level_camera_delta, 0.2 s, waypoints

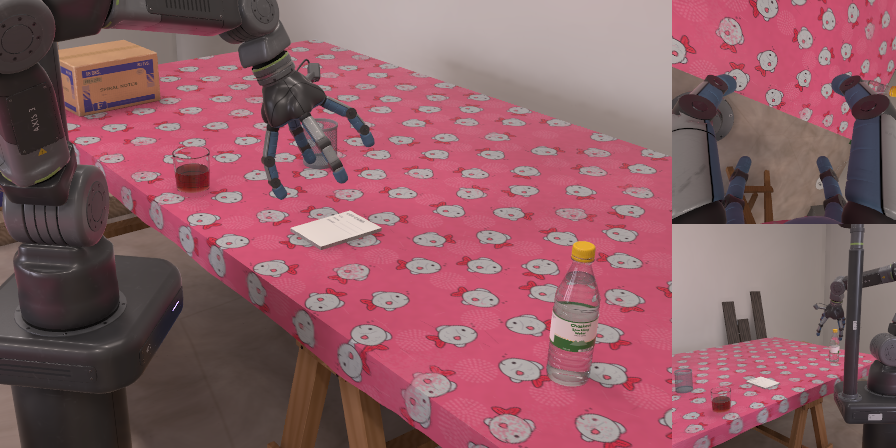R -16 496 1308, 44 90 -1, 31 -17 -94, 138, tips 0 -77 147, 77 0 147, 0 77 147, -77 0 147. Camera 770, 0 41 91, 100 -1 0

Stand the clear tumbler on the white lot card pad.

R480510590493485501484t500506500i489500500m500489500r511500500
